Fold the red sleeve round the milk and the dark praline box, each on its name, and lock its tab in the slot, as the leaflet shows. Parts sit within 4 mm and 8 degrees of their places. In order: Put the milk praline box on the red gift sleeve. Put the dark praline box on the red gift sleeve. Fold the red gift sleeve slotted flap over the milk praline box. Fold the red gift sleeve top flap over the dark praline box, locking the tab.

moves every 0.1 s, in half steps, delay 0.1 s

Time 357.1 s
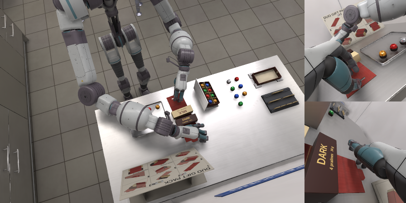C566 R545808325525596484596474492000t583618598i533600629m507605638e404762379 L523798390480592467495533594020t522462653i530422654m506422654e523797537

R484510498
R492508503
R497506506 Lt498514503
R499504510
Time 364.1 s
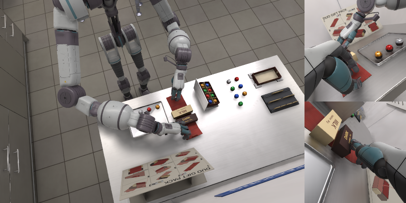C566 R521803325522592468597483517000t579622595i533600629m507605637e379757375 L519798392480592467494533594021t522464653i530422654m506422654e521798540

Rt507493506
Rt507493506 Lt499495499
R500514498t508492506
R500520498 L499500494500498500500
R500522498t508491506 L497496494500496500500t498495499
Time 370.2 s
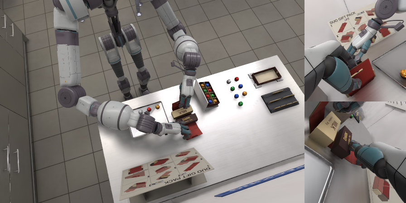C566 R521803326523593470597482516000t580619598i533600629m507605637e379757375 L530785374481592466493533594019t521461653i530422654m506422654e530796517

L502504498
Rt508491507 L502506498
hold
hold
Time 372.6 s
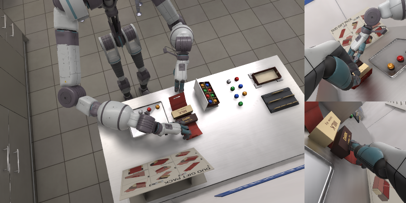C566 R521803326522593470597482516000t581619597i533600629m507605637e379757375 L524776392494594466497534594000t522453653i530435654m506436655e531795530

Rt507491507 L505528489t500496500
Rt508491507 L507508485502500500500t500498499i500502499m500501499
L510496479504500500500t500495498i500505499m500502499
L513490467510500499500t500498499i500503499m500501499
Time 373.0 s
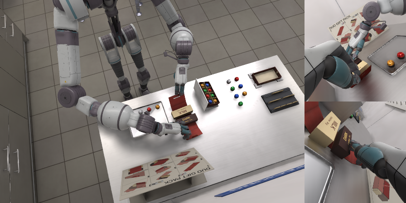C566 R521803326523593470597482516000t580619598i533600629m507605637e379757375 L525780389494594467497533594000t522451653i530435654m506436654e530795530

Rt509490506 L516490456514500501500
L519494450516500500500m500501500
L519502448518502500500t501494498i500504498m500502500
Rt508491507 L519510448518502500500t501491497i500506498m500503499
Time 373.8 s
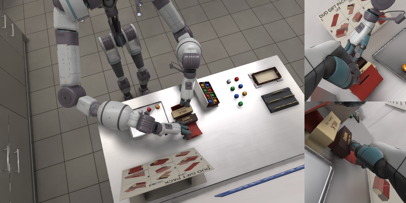C566 R521803326523593470597482516000t580620598i533600629m507605637e379757375 L532782372493599489499511599000t521450652i530436655m506439654e540789502

L496486518492500499500i500502499m501500500
L488476537484498500500t500496498i500504498m500501499
Rt508490507 L488478541482498500500i499504498
L487480535484500500500t501495499
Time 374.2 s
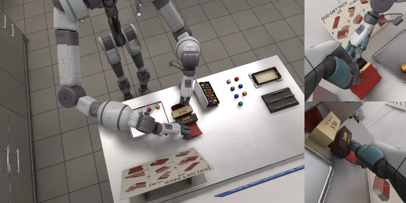C566 R521803326523593470597481516000t580620598i533600629m507605637e379757375 L530779376493598483498517599000t521450652i530436654m506438654e539790505

L489480529488500499500m500499500
L492472519t501494499i500504499m500501500
L495466513t501493498i500505498m501500500
Rt508491507 L500474504t501493498i500506498m500501500
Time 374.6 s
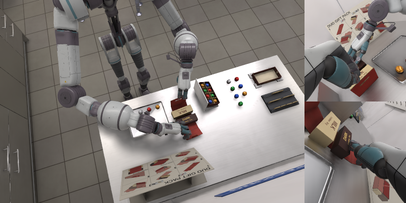C566 R521803326523593470597482516000t580619598i533600629m507605637e379757375 L528773381494597476498524597000t521450653i530436655m506438654e538792513

L502492500t501492497m500501499
Rt507492507 Li500506498
Rt508491506 Lt501496499i500504499m500500499
L500504500500498500500t501500500i500502500m500499501
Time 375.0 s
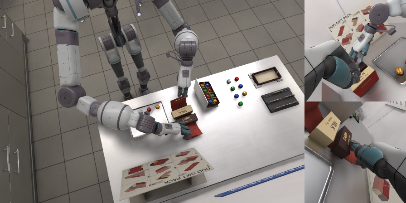C566 R521803326523593470597481516000t580619598i533600629m507605637e379757375 L528771382494597476498524597000t521449652i530436655m506438653e539791512

Rt509490506 L498516518498488496500t500503500i500498500m500495501
L498530538493478493500t500508500i500487501m500489501
Rt507492507 L495548553489470491500t500511500i500486501m500486500
Rt506492507 L495558553487468489500i500490499m500489500
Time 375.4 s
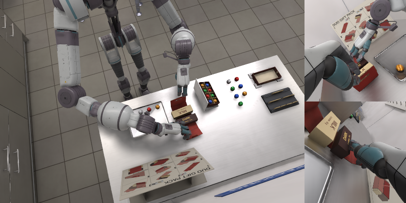C566 R521803325523593470597481516000t581619597i533600629m507605637e379757375 L528775387500596473488527596005t521455653i530429655m506430654e535793518

L499570528485478489500
Rt508491507 L506572497485492491500
L515556470485498495500
L520536456486500497500
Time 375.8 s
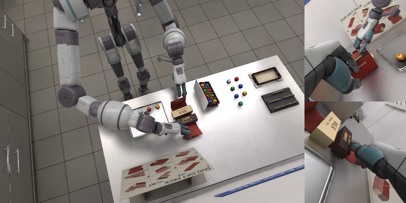C566 R521803326523593470597482516000t580620598i533600629m507605637e379757375 L528788391509592463478538590019t521462653i530423654m506422654e520799536

Rt509490506 L520520454488500497500
Rt509490506 L516512460490500497500
L515508466490500497500m500500501
L513510469490500497500
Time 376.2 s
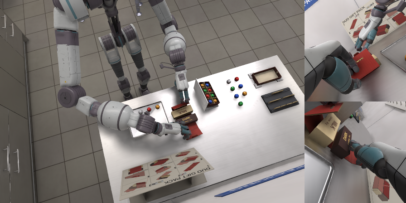C566 R521803326523593470597481516000t581619598i533600629m507605637e379757375 L532791382511589455479546586019t521462653i530422654m506422654e517800534

L511510473492500499500
Rt508491507 L510508475494500499500
L510504477498500500500
L508500481504500502500
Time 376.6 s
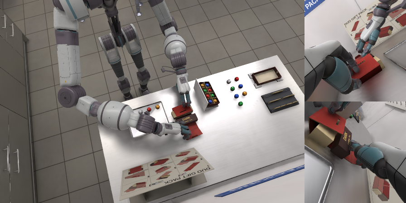C566 R521803326523593470597482516000t581619598i533600629m507605637e379757375 L534792377512586450480551583019t521462653i530422654m506423654e517800532

L508498483
L506500483504500502500m500498500
Rt509490506 L505506487506500501500t501500500
L503508492
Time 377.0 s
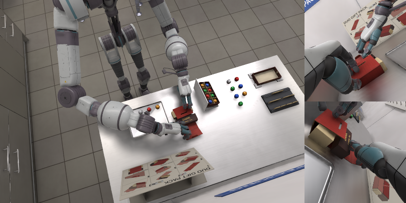C566 R521803326523593470597482516000t581619598i533600629m507605637e379757375 L536791374512588453479548585020t521462653i530422654m506422654e518800528

L503510494
Rt507492507 L502512496
Rt506493507 L502514498t500498500
L500514498t500494499i499502500m500502500
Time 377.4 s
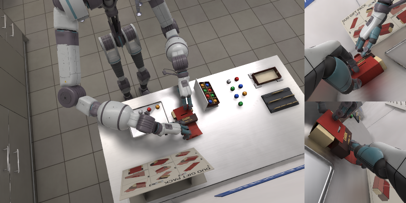C566 R521803326523593470597482516000t581619598i533600629m507605637e379757375 L536793373512588454479547586020t522462653i530422654m506421654e519800526

Rt508491506 L502514498t500491498i499505499m500503499
Rt509490506 L502514498
Rt510490506 L502514498504500502500t500495499i500504499
Rt510490507 Lt500496499
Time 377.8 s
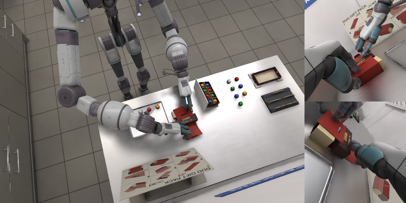C566 R521803326523593470597482516000t580619598i533600629m507605637e379757375 L536793373512588453479548585018t521459653i530422654m506420654e518800527

Lt500497499i500503499
Lt500498500m500503500
Rt510489506 L502508496t500499500i500502500
Rt511489506 L502504496
Rt511488506 L503504494
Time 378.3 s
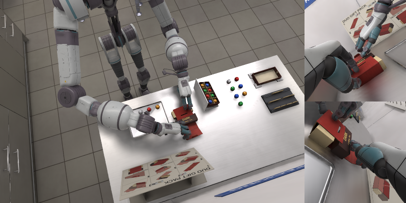C566 R521803326523593470597481516000t580620598i533600629m507605637e379757375 L536793374512588454479548585018t521460653i530422654m505420654e519800527

Rt511489507 L505506491
Rt509490507 L503510492t500499500
Rt508491507 L503514494
L502516496t500499500
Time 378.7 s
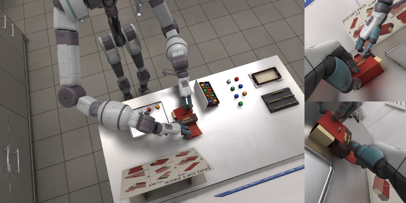C566 R521803325522593470597482516000t581619598i533600629m507605637e379757375 L536793373511588454479547586018t521461653i530423655m506421654e519800526

hold
Rt508491507 Lt500499500
Rt507492507 Li500500499
R500518496
R502502496
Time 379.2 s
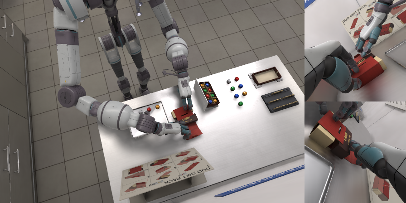C566 R521803326523593470597482516000t580619598i533600629m507605637e379757375 L536793373512588454479548585019t521461653i530423654m505421654e519800526

R506482495493500507500t509491506 Lt500500499
R523464492499508508500t509491505 Li500500501
R545454490509518509500 Lt500499500
R572466495523532512500t498504497 Lt500495499i500502500m500503500
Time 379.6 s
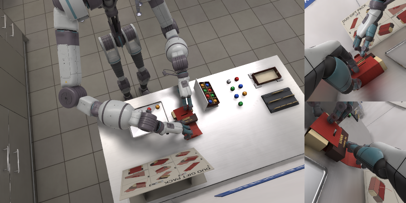C566 R524798325518594470598485512000t588611604i533600629m507605637e381756373 L536793372512588454479548585020t521462653i530423654m505421654e519800526

R587488502534544515500t495507495 Lt501493499i500503500
R593506505536550515500 Li500503499
R589514502533548513500t497503497 Lt500496499i500502499
R558540500523530508500 Lt500497499i500501499
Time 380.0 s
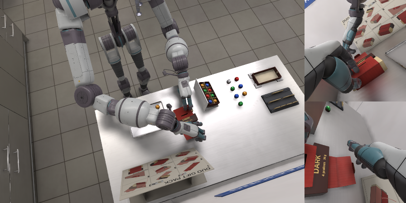C566 R540795326503599490598495479000t584617600i533600629m507605637e404753373 L536793372512588454479548585018t521461653i530423654m505421654e519800526

R524560500508512503500 Lt500498500i500501500
R499558508e497520510 Lm500502500
R492534519e482518506 Lt500499500
R488516525 Li500501500
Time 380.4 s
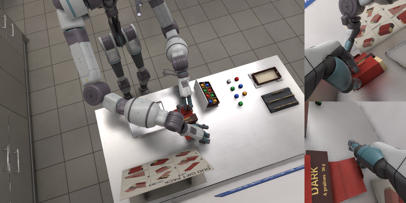C566 R545804328499600496595500469000t583618598i533600629m507605637e415754376 L536793372512588454479548585019t521461653i530423654m505421654e519800526

R489510531 Li501500500
R489506529
R489506527i500500501
R492504521
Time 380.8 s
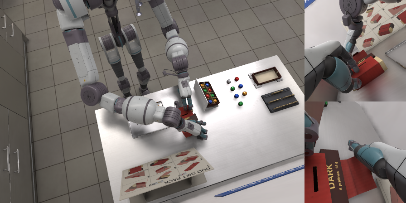C566 R542805334499600496595499469000t583617598i533600629m507605637e410757377 L536793372512588454479548585019t521461653i530423654m505421654e519800526

R496502517 Li499500500
R495496515
R493490513502500500500
R491482513502498498500
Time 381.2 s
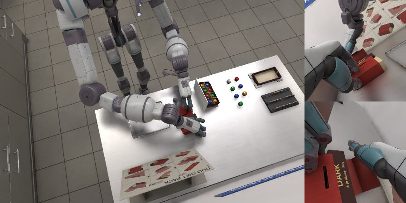C566 R541804337499600496595499469000t583617598i533602630m507605637e408758378 L536793372512588454479548585019t521461653i530423654m505421654e519800526

R487480513503494494500i500498499
R481480512505488487500
R475482510508484481500
R467486511513476471500i501498499
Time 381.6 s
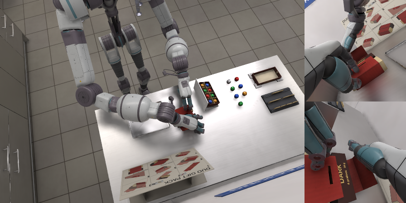C566 R538799340506600499597494475000t583617598i533601630m507605637e402759377 L536793372512588454479548585019t521461653i530422655m505421654e519800526

R459492510518470462500
R453500509524466458500
R455504508528466455500
R461510508530472459500i500499500
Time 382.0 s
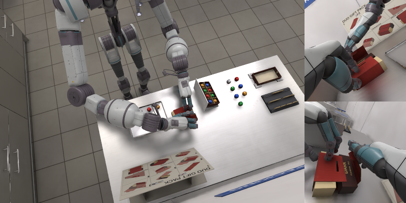C566 R531797344531594516595470493000t583617598i534600629m507605637e389764380 L536793372512588454479548585019t521461653i529422655m505420654e519800526

R469514507529478467500
R480516506526486481500
R490518505522494496500
R496518502516498502500i499499501
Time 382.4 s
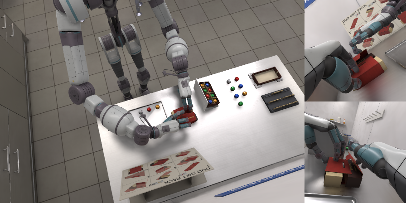C566 R525798346545581537588452498000t583617598i534600629m507605637e386771386 L536793372512588454479548585019t521461653i529422655m505420654e519800526

R498516498510500503500
R498512498
hold
hold
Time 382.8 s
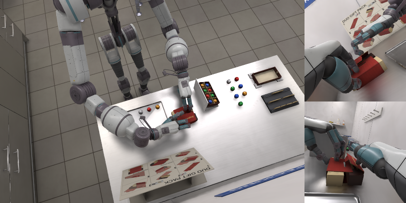C566 R524800347545579542588453495000t583617598i533600630m507607637e388772387 L536793372512588454479548585019t521461653i529422655m505420654e519800526

Ri500499500
Rm499498501
R502510496492500501500m499497501
R502510496484498500500
R502510496480498500500
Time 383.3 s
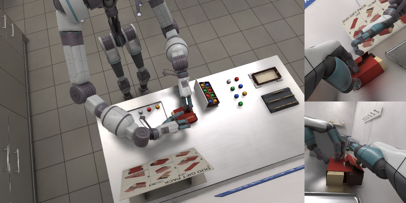C566 R524800346545580541588452496000t583617598i533600630m507606637e387772387 L536793372512588454479548585019t521461653i529422655m505420654e519800526

R502510496480500500500
R502510496486500499500m500497500
R502508498494500501500
Rm501500500
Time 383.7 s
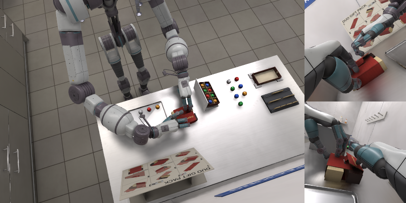C566 R524801345546583530587451503000t583617598i533600630m506604638e385772387 L536793373512588454479548585020t521461653i529422655m505420654e519800526

Ri501500500
hold
R500504498498500500500
R500506498494500499500m500501499
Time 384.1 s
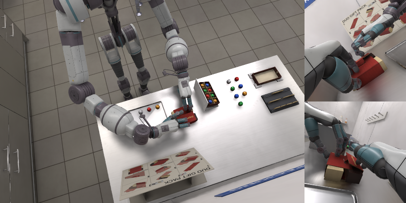C566 R525801345546584530587451503000t583617598i534600630m507604638e385772387 L536793372512588454479548585019t521461653i529422655m505420654e519800526

R498506498488500499500
R498506498480500498500i499499500m500501500
R500506498472500497500
R500508498467500495500e476504506
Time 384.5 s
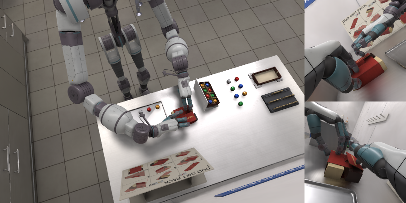C566 R524801345547585523587450507000t583617598i534601630m507605637e383773388 L536793372512588454479548585019t521461653i529422655m505420654e519800526

R502506498469500495500
R502506498475500494500
R502508498484500498500
R500508498492500499500
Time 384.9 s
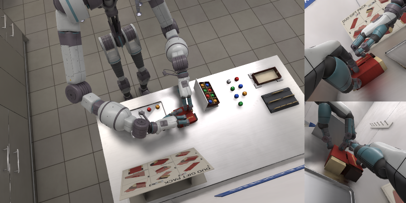C566 R525801344550586504585450518000t583617598i533601629m507605638e379774390 L536793372512588454479548585019t521461653i529422655m505420654e519800526

hold
R502508498
Ri501498500
R500498498 L500506504t500501500i500499500m501501500
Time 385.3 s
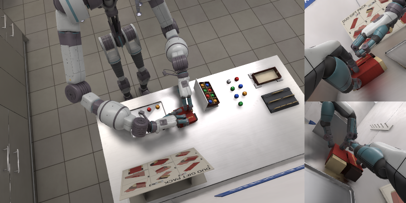C566 R524802344552586501584449519000t583617598i533601629m507605638e379774390 L536793372512588454479548585020t521461653i529422655m505420654e519800526

R496476498 L497490512t500509500i500492500m500494500
R475454494i500498501 L497468530t500517500i500484500m500488500
R441436492i500500501 L497442557t500519500i500482500m500483500
R413436492i500501500 L495432577
